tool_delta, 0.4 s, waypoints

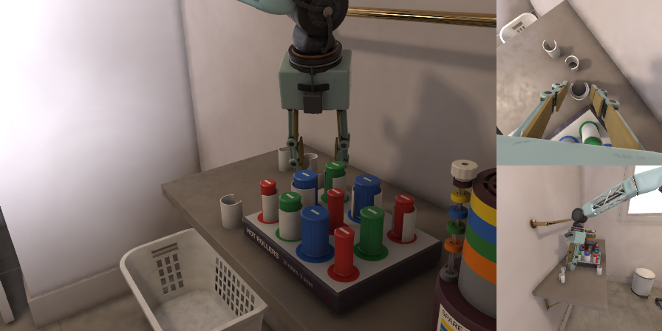R 118 385 826, 6 97 25, 97 0 -25, 61. Camera 439, -3 41 91, 100 7 0

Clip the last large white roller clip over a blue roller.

R499500504500500500460
